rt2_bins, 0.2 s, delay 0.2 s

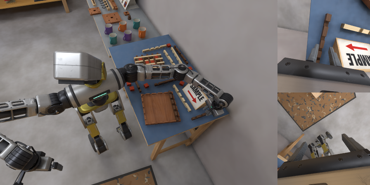R 315 -345 192, 0 0 -100, -50 -86 0, 110. L 425 584 59, -18 3 -98, -97 14 18, 32. Base. Camera 610 -71 983, -47 30 -83, 49 87 3

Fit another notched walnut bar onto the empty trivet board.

0 128 128 128 128 128 128 0 128 128 128 128 129 128 181 128 128 128
